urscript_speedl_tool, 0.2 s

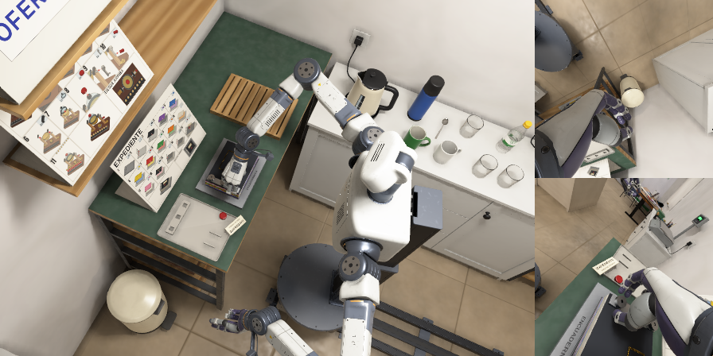R 31 1610 782, -4 100 -1, -38 -2 -92, 31, tips 15 24 124, 24 70 125, 6 71 125, -10 40 66, -22 39 60. L -22 1543 250, -93 31 19, -30 -95 4, 10, tips 15 -34 124, 24 -59 125, 7 -60 125, -10 -40 66, -21 -39 59. Camera 1703, 9 89 45, 100 -10 0

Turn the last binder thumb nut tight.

speedl(in_tool([0.000, 0.001, 0.003, 0.00, 0.01, -0.66]), a=5) # right
rq_move(171) # right
set_thumb([0.000, 0.000, 0.000]) # right
set_index([0.000, 0.000, 0.000]) # right
set_middle([0.000, 0.000, 0.000]) # right
set_ring([0.000, 0.000, 0.000]) # right
set_little([0.000, 0.000, 0.000]) # right
speedl(in_tool([0.000, 0.000, 0.000, 0.00, 0.00, 0.00]), a=5) # left
rq_move(229) # left
set_thumb([0.000, 0.000, 0.000]) # left
set_index([0.000, 0.000, 0.000]) # left
set_middle([0.000, 0.000, 0.000]) # left
set_ring([0.000, 0.000, 0.000]) # left
set_little([0.000, 0.000, 0.000]) # left
